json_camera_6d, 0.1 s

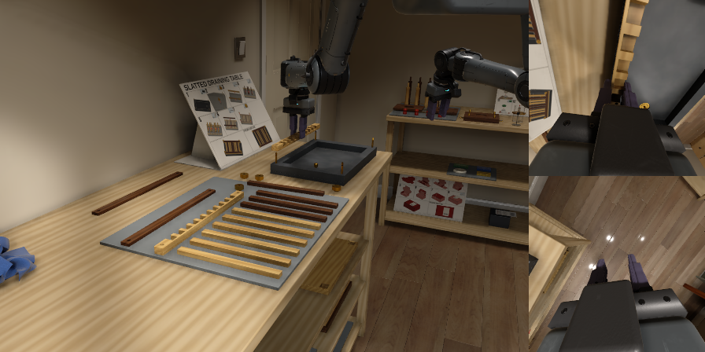R 609 -219 1646, 5 77 63, 93 -27 24, 40. L 113 -140 1573, -1 95 33, 89 16 -44, 21. Base. Camera 469, 0 -95 -32
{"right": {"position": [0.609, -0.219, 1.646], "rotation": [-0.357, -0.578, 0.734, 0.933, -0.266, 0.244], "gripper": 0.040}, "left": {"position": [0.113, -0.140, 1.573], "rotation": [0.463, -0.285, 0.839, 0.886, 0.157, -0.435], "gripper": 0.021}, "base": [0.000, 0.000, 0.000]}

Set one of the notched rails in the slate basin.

{"right": {"position": [0.609, -0.219, 1.646], "rotation": [-0.357, -0.578, 0.734, 0.933, -0.266, 0.244], "gripper": 0.040}, "left": {"position": [0.113, -0.137, 1.574], "rotation": [0.463, -0.285, 0.839, 0.887, 0.157, -0.435], "gripper": 0.000}, "base": [0.000, 0.000, 0.000]}
